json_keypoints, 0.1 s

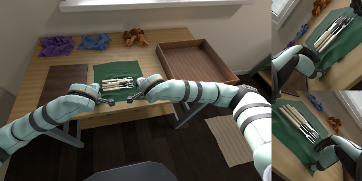R 487 -111 13, 3 0 -100, 100 0 3, 44, tips 12 9 104, 18 66 105, 3 66 105. L 485 75 12, 2 0 -100, -100 0 -2, 28, tips 13 -18 104, 17 -56 104, 3 -62 104. Base. Camera 199 -16 488, 53 -14 -84, -18 -98 5
{"right": {"points": [483.4, -110.9, 132.5, 454.4, -111.1, 11.7, 518.7, -111.2, 13.4], "thumb": [12.4, 9.0, 104.1], "index": [17.8, 65.7, 105.1], "middle": [3.2, 66.1, 105.1]}, "left": {"points": [482.6, 75.3, 132.2, 460.8, 74.7, 11.7, 509.2, 74.7, 12.7], "thumb": [12.6, -17.8, 103.8], "index": [17.4, -55.6, 103.7], "middle": [3.1, -62.0, 104.2]}, "base": [0.0, 0.0, 0.000]}

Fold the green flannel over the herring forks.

{"right": {"points": [483.9, -111.1, 129.7, 456.8, -111.2, 8.9, 518.0, -111.3, 10.7], "thumb": [12.6, 12.5, 104.2], "index": [17.8, 66.8, 105.2], "middle": [3.2, 66.9, 105.2]}, "left": {"points": [482.8, 75.2, 129.8, 454.5, 74.7, 9.0, 516.9, 74.7, 10.5], "thumb": [12.5, -10.8, 104.5], "index": [17.3, -66.9, 104.9], "middle": [3.1, -66.3, 105.4]}, "base": [0.2, 0.1, 0.000]}
